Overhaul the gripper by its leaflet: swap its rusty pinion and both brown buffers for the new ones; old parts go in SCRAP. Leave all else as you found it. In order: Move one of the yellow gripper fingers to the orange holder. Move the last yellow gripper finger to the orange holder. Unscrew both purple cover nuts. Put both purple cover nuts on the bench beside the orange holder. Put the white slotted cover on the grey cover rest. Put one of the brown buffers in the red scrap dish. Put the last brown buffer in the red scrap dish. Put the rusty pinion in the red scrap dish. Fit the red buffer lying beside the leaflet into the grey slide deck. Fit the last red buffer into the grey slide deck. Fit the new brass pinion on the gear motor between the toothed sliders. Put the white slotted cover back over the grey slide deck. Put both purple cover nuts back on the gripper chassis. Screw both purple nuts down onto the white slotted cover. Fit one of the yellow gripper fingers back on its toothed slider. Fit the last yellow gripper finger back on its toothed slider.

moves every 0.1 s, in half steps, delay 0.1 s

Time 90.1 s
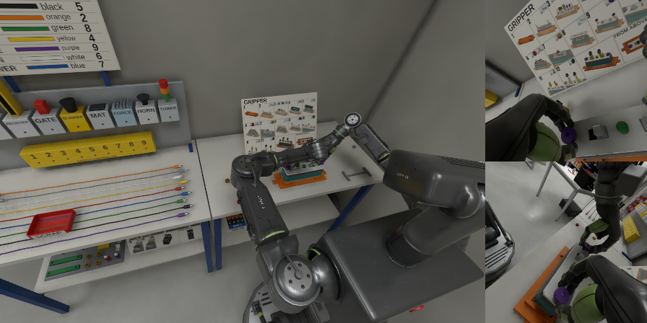C546 R608677427498600498410498457020t514529624i524565626m506562625r491541557l479540552e668651383 L566677416500600501559501419020t514472624i524437625m506437625r490458557l478459552e514625358

R499498496t502497500 Lt501500500
hold
Rl500499501
Rt499500500i500499499m500501500r500500502l500498502
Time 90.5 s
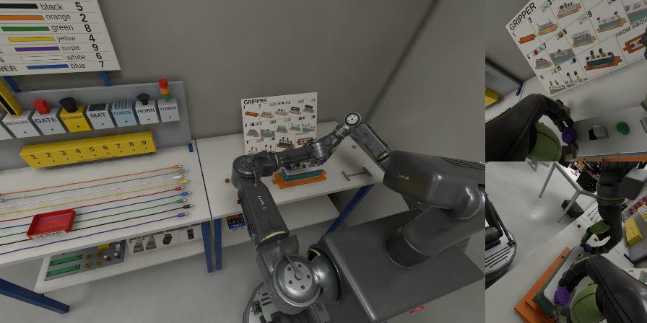C546 R608677427499600498410498456028t516525625i524569626m506567625r490540558l479540552e668651384 L566677416500600500559500419024t515474624i524434625m505435625r490459557l478460552e514625358

Rr500501505l500499505
Ri499499500
R501498496502526498500t499501500r500499503 L498498498502526500500
R501498496502570498500r500499503l501500502 L500498498502570500500
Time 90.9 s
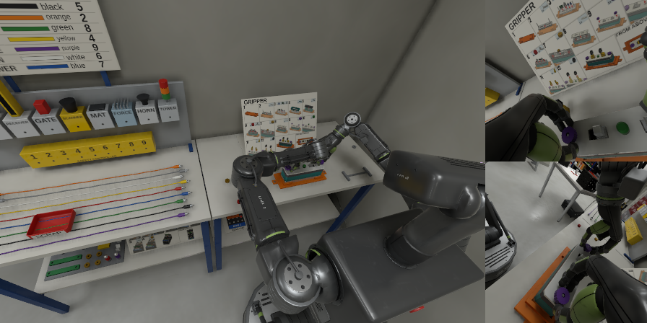C546 R608677427499600498410498456028t516525625i524568625m506568625r490541562l479539556e668651384 L566677416500600500559500419024t515474624i524434625m505435625r490459557l478460552e514625358

R501496496502600498500r500500502 L499496496500598500500
R499496496502610498500r500500502l500500502 L497496493500610500500e420496464
R498496498500604500500r500500502e534504477 L497498495500606500500e436490466
R498496498500592500500e526516477 L498498500502592500500e457492476
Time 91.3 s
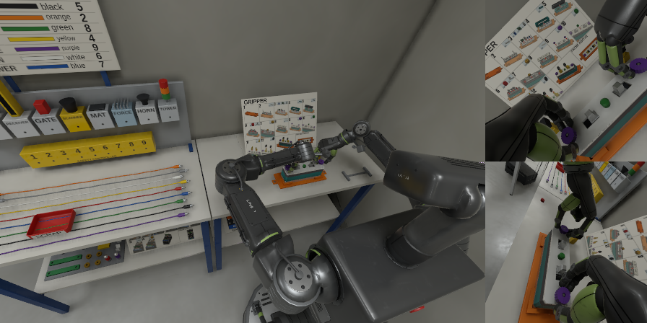C546 R608677427500600499402501520027t515526625i523568626m506568625r490540565l479539558e681655376 L566677415499600500498500400024t515474624i524434625m505434625r490459557l478460552e500624352

R500500498502584500500 L498498500500582498500
R500498498502580500500 L498496500500580498500
R498496498500576500500 L498496500500578498500
R496498497500576498500t500504500i500495500m500497501 L498498498500576500500i500501501m501502501r500501507l501501506
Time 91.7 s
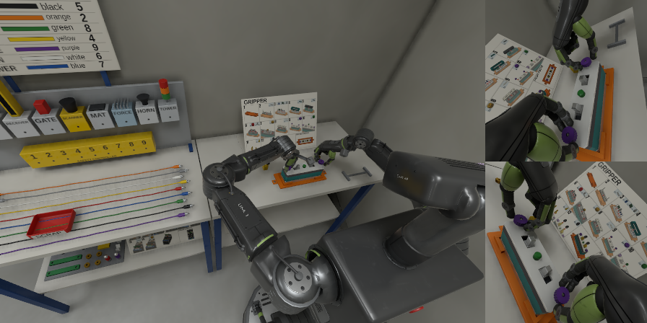C546 R608677427499600499434500575027t515526625i523568626m506568625r490540566l478539559e684657372 L566677415499600501438500422024t515474624i524434625m505434625r490459557l478460552e493625348

R498498498500580498500t500506500i500493500m500496501 L498498498500580500500i500503501m501503501r500501509l501501507
R499496496500584498500t500503500i500493500m500495500 L500498498500584500500m501504500e549556523
R499496496500574498500t501500499i500498499m500494499 L501500496500574500500i500506500m500499500
R498496498500542498500t501503499i500496499m500498499 L499502496500542500500t500495499i500503499m500502499
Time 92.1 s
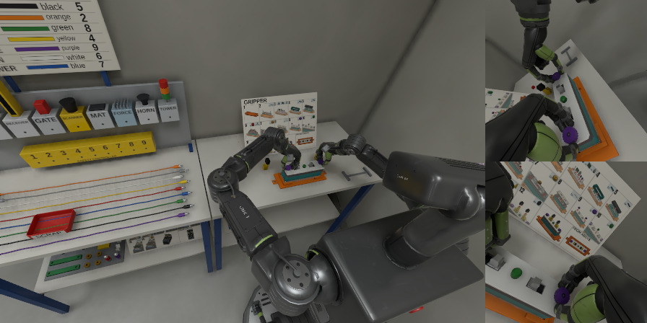C546 R608677426499600499488501599021t514528625i524564627m506564626r490540566l478539559e676660376 L566677416499600501405500470023t515474624i524436626m506437626r490460565l479461559e499634351

R498498498500502498500t501509498i499494498m500497499r500500499 L499498496500502500500t501490498i499503498m500504498r500499498l500500498
R501498496500458500500t501514497i499493498m500496498r500500497l501501498 L499496496500458500500t500488497i499504498m500506498r500500497
R501498496498426500500 L498496498502426500500t501491498m500504499l501500497
R500498498500416502500i499492498r500500497l501501497 L498496498502416500500t502491498m499505498r500500497
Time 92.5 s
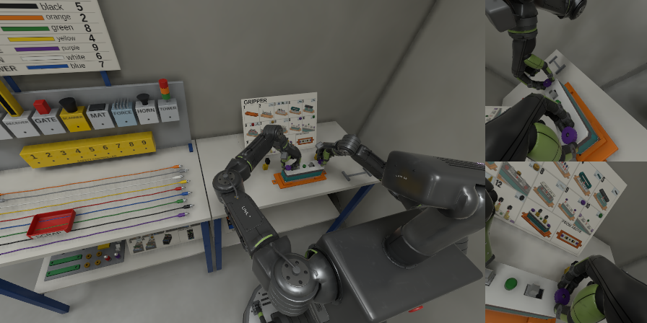C546 R608677427499600499493501600020t515528625i524563626m506563626r490540565l479539559e675660376 L566678416500600500403500475020t514472624i524437625m507437625r490460564l479461558e500636351

R500498500500418502500t500513497i498490498m500495498r500500497 L498496500502420498500r500500497l501500498
R498498500500420502500t497514496i498489497m500494498r500500497l500500498 L498496500500422498500t505492498l500500498
R498498498500420502500t494514496r500500497l500500498 L500496498500422498500t504490498i499505499r500500497l500500498e500472502
R502498500500418502500i499491497r500500497l500500498 L500496498500418498500t504492499i499504499l500500498
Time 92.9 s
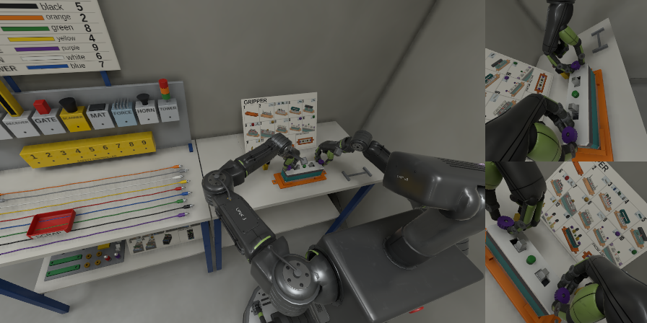C546 R608677426500600499437501578018t520529625i524563626m506563625r490540561l479540556e683658373 L566677415499600501435500424019t514472624i524437625m506437625r491460561l479461555e493631348

R500498498500414502500l500501498 L500496498500414498500r500500497l500499498
R498498498499402504500t494514496i498489497m501496499r500501497l500501498 L502498498500404498500t505490497i498506498m500503499r499499498l500499498
R497498495497392504500 L500498498500392500500t504488497l500499498e569494536
R497496495500388502500t497512497i498490497m501497499l500501498 L500496498500388500500t504486496m500504499r499499499
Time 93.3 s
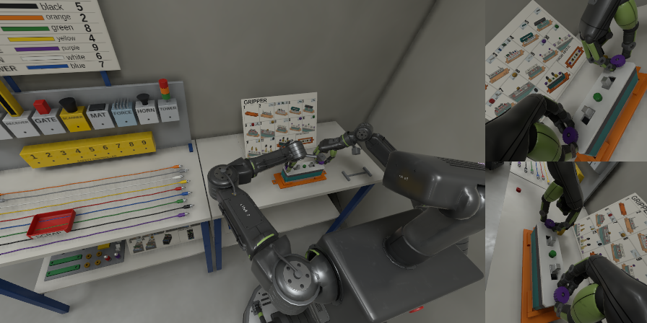C546 R608677427500600499403500523018t516530625i525564626m505562625r491540558l479541553e681655375 L566677416500600501494501400020t514473625i524438625m506438624r491460558l479460553e498628351

R497496493500398502500t500508498i499492498m500498499 L502496498500398500500t504490498i499504499m500502499r500499499e590500535
R497496493500438502500t502503499i500498499m500499499r500500501l500500501 L501496496500438500500t501497500i500501500m500501500r501500500l500500501
R499496494t503499500i500502500m500501500 L499496496t501501500i500498500m500500499r500501501
R499496494500498498500t502497500i500504500m500504500 L497498495500498502500t500503500i500496500m500499499
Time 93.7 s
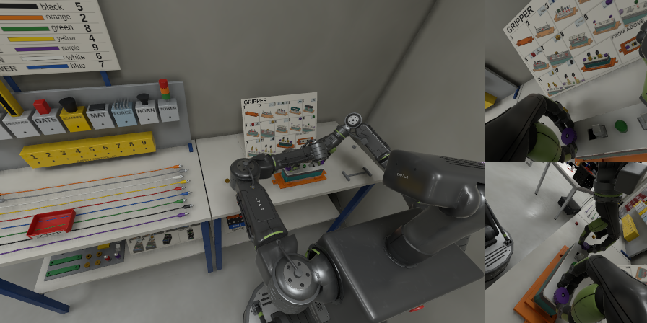C546 R608677427499600499409498458019t513529625i525564626m506562625r491541557l478541552e669651383 L566677416500600502558501418021t514473624i523438625m506436625r490459557l479459552e513628358

Rt502505499i499495499m500499500r499500508l501498507 Lt502495499i500501500m500501500r499500509l501502507
Rt502510498i498492498m500495498r499500507l501498505 Lt502490499i500504500m500503500r500500506l501501505
Rt502513497i498490498m500493498r500501502l500500501 Lr500499502l500500502
Rt502511497i499494498m500495498r500500497l500500498 Lm500504499l500499498
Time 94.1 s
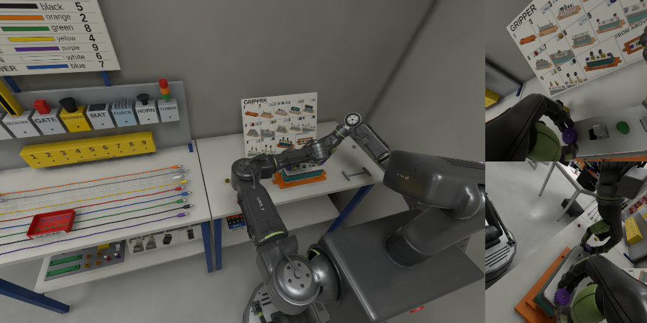C546 R608677427499600499410499457021t514527625i524563626m506564625r490540564l479539558e668651383 L566677416499600501558502419021t514473624i524437625m506436625r490460564l479461557e514628358

Rt502512497i499494498m500495498r500500497 Lt501491497i499504498m500505498r500500497
R500496498500500500500r500500497l501501498 L498498498500498500500t501489497i499505498r500500497l501499498
R500496498500498500500l501501498 Ll501499498
Rr500501497l501501498 Lr500499497l500499498
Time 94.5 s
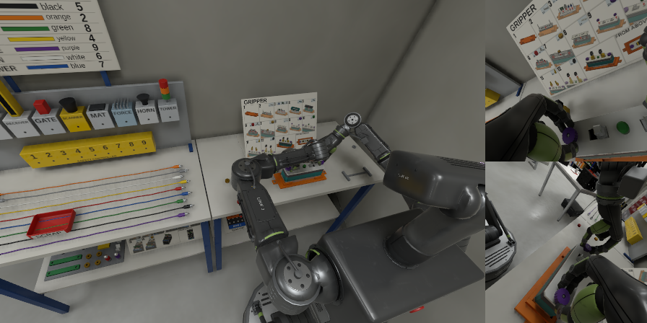C546 R608677427499600499410499457020t514528624i524563626m506563625r490540561l479540555e668651383 L566677416499600501559502419020t515472624i524438625m506437625r490460561l479460555e514628358

Rr500501497l500500498 Lr500499497l500500498
hold
Rr500501498l500500498 Lr500499498l500499498
hold
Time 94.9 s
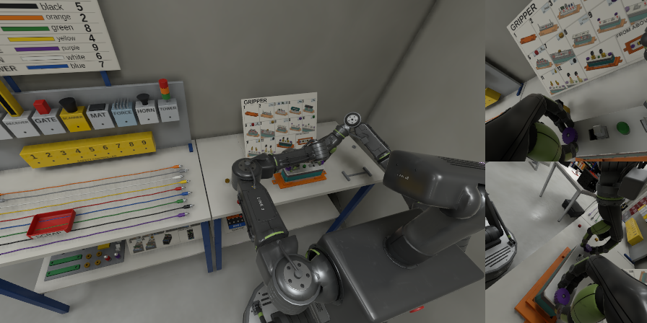C546 R608677427499600499410499456020t514528624i524563626m506563625r490542557l479541552e668651383 L566677416499600501559501419020t515472624i524438625m506437625r490459557l479459552e514628358

R498494498 L500496498
R498492498r499501499l500501499 L500492498t500490498r499499499
R498488498 L498490498
R498486498t502513497i499493498m500494498 L498488498500500498500
Rt502514497i499492498m500493498 L499488496t501487497m500505498
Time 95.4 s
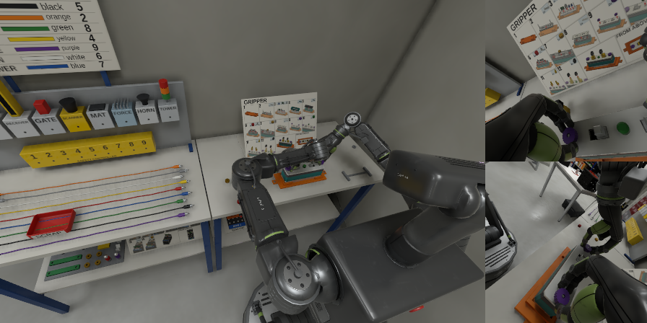C546 R608677427500600499410499456020t514528624i524563626m506563625r490543556l478541551e668651384 L566677416499600501559501419020t514472625i524437625m506437625r490458556l478458551e514628358

Rt501513497i499493498m500494498 Lt501486496i499506498m500506497r500499500
Rt501511497m500495498 Lt501488497i499505499m500506498
Ri499494498 Lt501491498m500505498
hold
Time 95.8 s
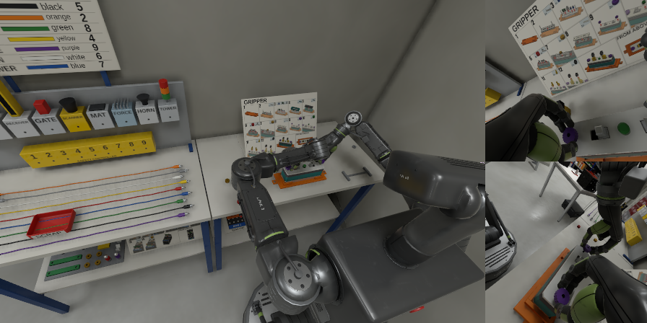C546 R608675427499600499410499456020t515528625i524563626m506563625r490543556l478542551e668650384 L566675416500600501559501419019t514471624i524437625m506437625r490457556l478458551e514627358

hold
R499494496t500513497 L498496498t501490497
R499490496 L498492498t501489497
R500482498500502500500 L496484497
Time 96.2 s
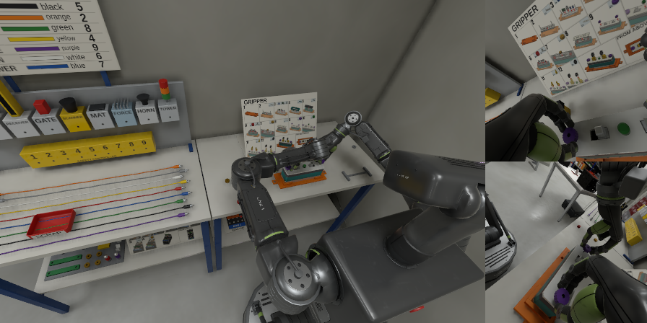C546 R608675427499600499410499456020t515528624i525563626m506563625r490543556l478542551e668650384 L566676416500600501559501419020t514472625i524437625m506436625r490457556l478458551e514627358

R500474498500504500500t501513497 L495476495m500506498
R508472499502516500500m500494498 L477474491500504500500
R518476503502532500500 L452478485500510500500
R527486506500550500500 L427486477498516500500
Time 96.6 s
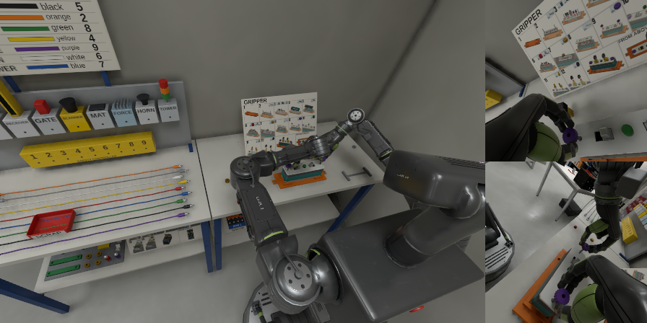C546 R609671427499600499408499461020t514528625i525563626m506563625r490543556l478542551e669649384 L564672415500600501558501419020t514472624i524437626m506436625r490457556l478458551e512625357

R535494509500562500500 L409498473498518500500e405496456
R539498510502568498500 L415516475498518498500e414504451
R541498510502570500500 L436534481498514498500e437518458
R541500510502570500500t502514496i498493498m499493497 L462558486498508500500t501488497i499506498e465530475
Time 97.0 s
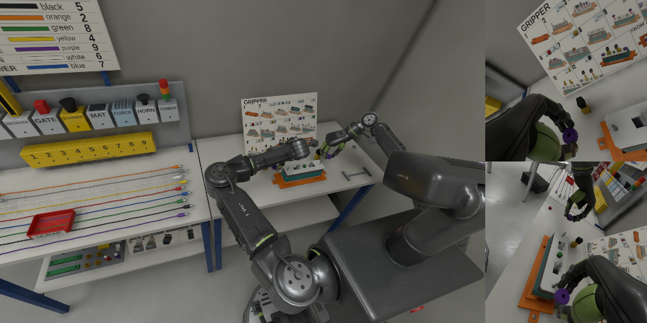C546 R615669429499600500400499497020t514528625i525563626m507563625r490543556l478542551e682650377 L549671411500600500549500413020t514472624i524437626m506436625r490457556l478458551e493625348

R541500512502570500500t502515496i498492498m499492497 L483576493t501490498
R541500512502570500500t502517495 L496582497t501489497
R541500512502570500500 L500572498i499505499
R535510509502562500500 L501556496
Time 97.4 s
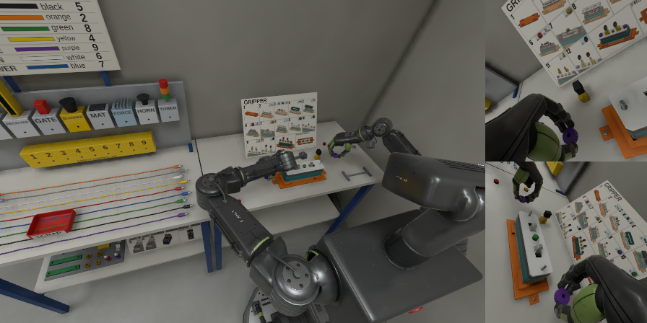C546 R625670432499600501416499553019t515529625i524563626m506563625r490543556l478542551e693650369 L542687409501600499544499410020t514472624i524438625m506437625r490457556l478458551e489633344

R525528506500548500500 L498540498
R516552504500530498500 L498526498
R506574501500514498500t501512497i499493498m500494498 L498514498
R500582498 L500504498
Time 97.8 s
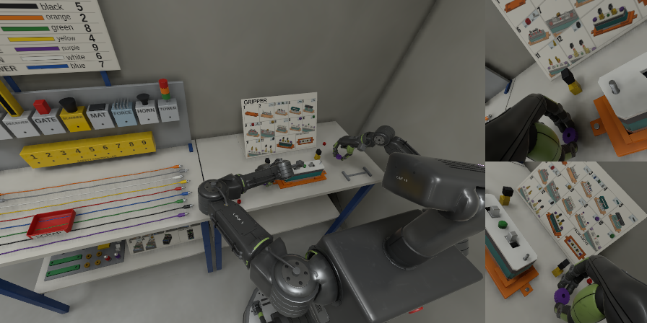C546 R631676434500600502440498580019t515529624i524563626m506563625r490543556l478542551e697651364 L542697408501600499544499410019t514472624i524438626m506437625r490457556l478458551e490639344

R500578498
R500560500t500512497 L498502498t502487497i499506498
R498542500 Lt502485496m500507497
R498526498
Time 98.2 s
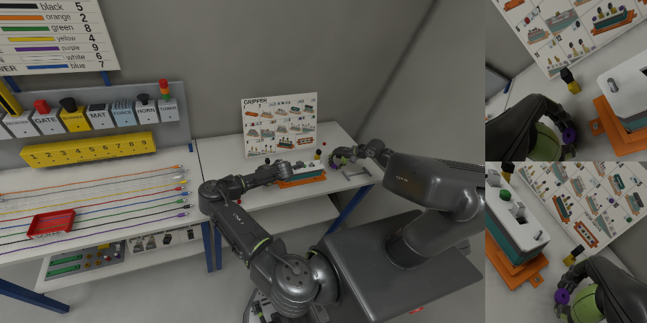C546 R631693435500600502442499581019t515529625i525563626m506563626r490543556l478542551e698656361 L542697408501600499544499410019t514472624i524438625m506437625r490457556l478458551e490639344

R498514498 Li499506498
R498506498
hold
hold
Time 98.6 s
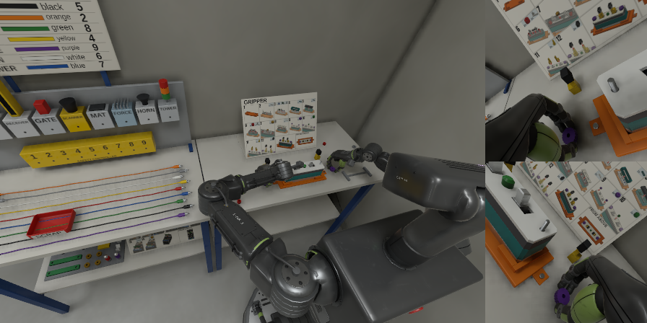C546 R631697435500600502442498581019t514529625i525563626m506563626r490543556l478542551e698658360 L542698408501600499544499410019t514472624i524438625m506437625r490457556l478458551e490639344

Rt501509498i499496499m500496498 Lt502489498i499504499m500505499
Rt500503500i500499500m500499500 Lt501497500i500501500m500501500
Rt500499500i500501500m500501500 Lt500501500i500499500m500499500
Rt500497500i500503500m500503500 Lt500503500i500496500m500496500
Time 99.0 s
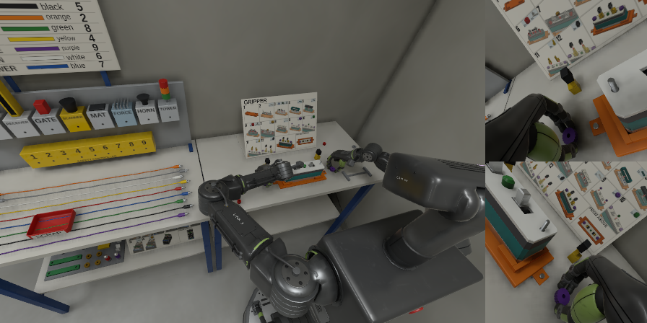C546 R631697435500600502442498581021t514528625i525563626m506563626r490543556l478542551e698658360 L542698408501600499544499410021t514473625i524438625m506437625r490457556l478458551e490639344

Rt500495500i500507500m500506500 Lt500504500i500496500m500496500
Rt501496500i499506500r500499502l500499501
Rt501499500i499503500r500498506l501498505 Lt501501500i500497500m500498500r500502502l500501502
Rr500499505l500499504 Lt501499500r500502504l500501503
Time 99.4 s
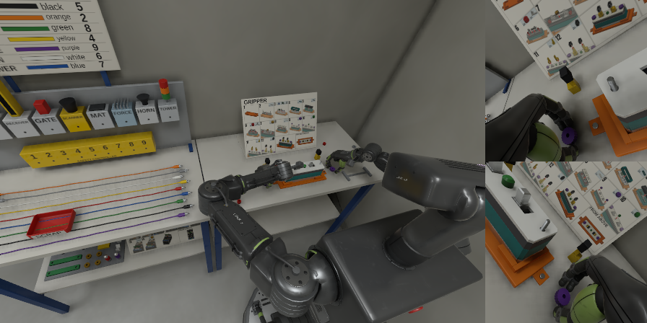C546 R631697435500600502442499581031t514523625i524570626m506569626r490542557l478541551e698658360 L542698408501600499544499410028t514477625i524434625m506433625r490457556l478458551e490639344

R500498498r500499503l501499506 Li500498500m500499500r500502507l501502505
Rm500499500r501498503 Ll500501503
R498496498r500498504l501499504 Lr500500502l501502504
R498494498r500499503l500500502 L498494498r500500502
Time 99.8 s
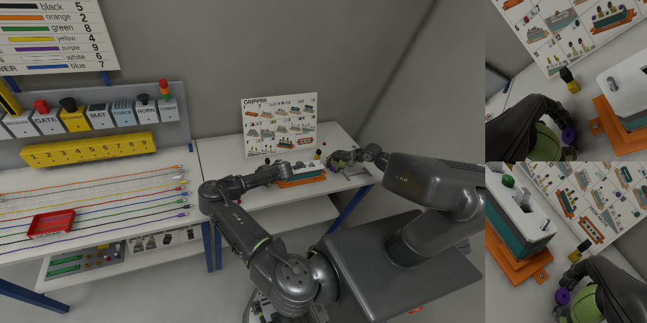C546 R631698435500600502442499581030t515524625i524569626m506569626r490540562l479539558e698658360 L542698408501600499544499410029t514476625i524432625m507432625r490459563l478460556e490639344

R498486498 L498488498r500500502l501501503e502490502
R498468498t500501500r500501501 L500470498e498480502
R498450498r500501501 L500450498r500500502e496474501
R499430496r500501501 L498430498e494464501
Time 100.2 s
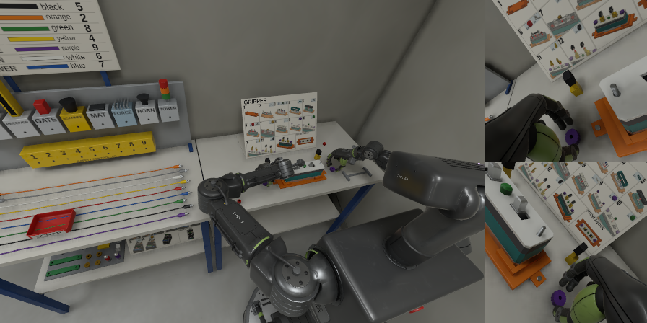C546 R631693435500600502442498581030t515525625i524569626m506569626r490540565l478539559e698656361 L542694408501600499544499410029t514476625i524432625m507432625r490459565l479461559e489637344

R499414496 L496418499e494456501
R499410496 L498412500e496454501
R499420496 L498420498
R500440498 L498440498
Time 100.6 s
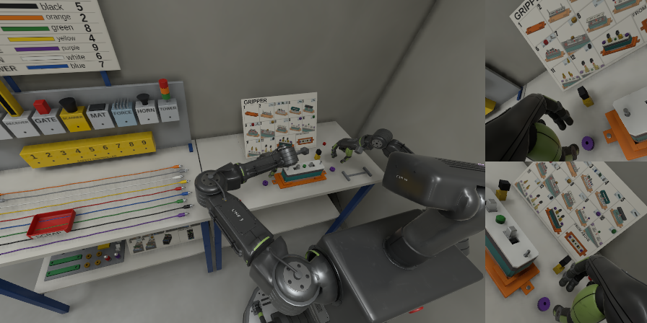C546 R631676434500600502442498581029t515525625i524569626m506569626r490540566l478539559e698652364 L542676409501600500544499410029t514476625i524432625m507432625r490459566l479461559e488628344

R498464498 L498464498
R498482498 L498484498
hold
hold
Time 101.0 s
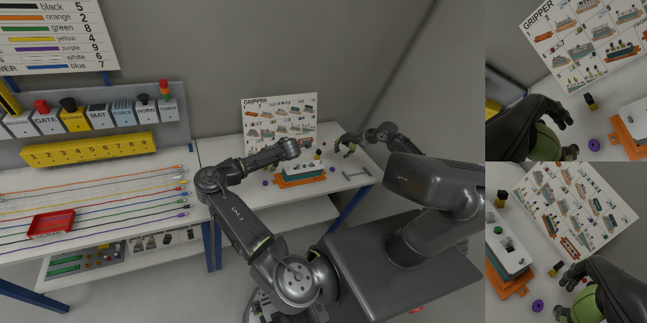C546 R631669434500600502442499581029t515525625i524569626m506569626r490540566l478539559e697649366 L542670408501600499544499410029t514476625i524432625m507432625r490459566l479461559e488624345

hold
Lt501501500i500497501
Lt500510501i498487502m499509494
Lt500523501i496475501m498519477
Lt500531499i495469498m499524458
Lt501527497i494476496m502514459
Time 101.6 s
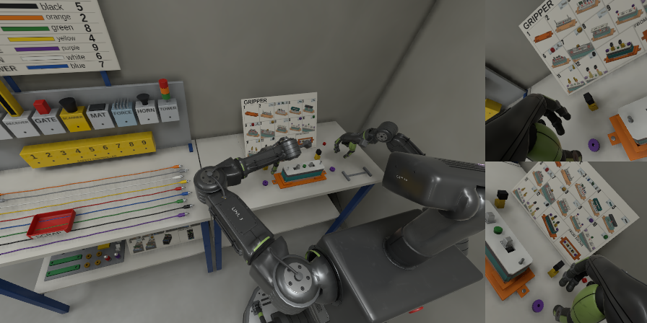C546 R631669434500600502442499581029t515525625i524569626m506569626r490540566l478539559e697649366 L542670408501600499544499410045t514490626i521413627m504447610r490459566l479461559e488624345

Li495487497
Lm500501490
Lm500501496
hold
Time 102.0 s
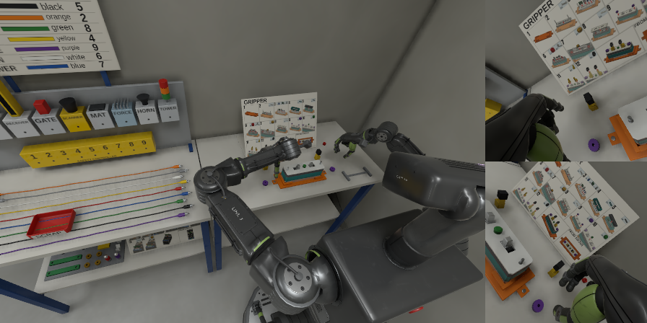C546 R631669434500600502442499581029t515525625i524569626m506569626r490540566l478539559e697649366 L542670408501600499544499410071t515511623i515394624m506456576r490459566l479461559e488624345

R496498497500502500500t500494500i500505500m500506500 L496496497502502500500t500488502i500506502
R485498494500504500500t500482500i500517500m500518500 L485486492502506500500t500483502i500511502
R469498489500506500500t500480500i500519500m500520500 L468472483500510500500i500512501
R442498481500512500500i500514499 L443452474500518500500t500489500i500511500
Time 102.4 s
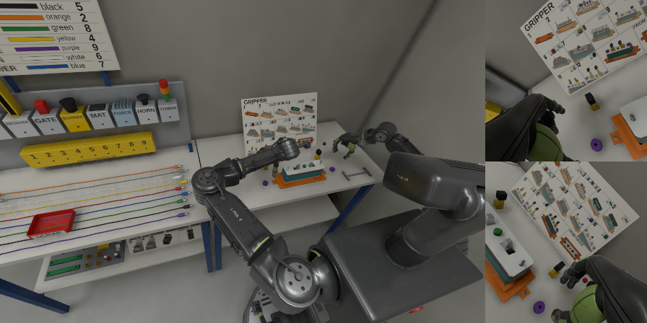C546 R629670434500600501443499582050t515515625i524579626m506580626r490540566l478539559e696649366 L540668408500600500542500409054t516499625i515403626m506457574r490459566l479461559e487624343

R417498474500518500500 L430442468500522500500t499490499i499510499
R403496470500520498500 L441452473500518498500t499489500i499511500e453478447
R400498467500522498500 L464470483500510500500t500488500i500512500
R399500469500524500500 L487486492500506500500t500489500i500512500
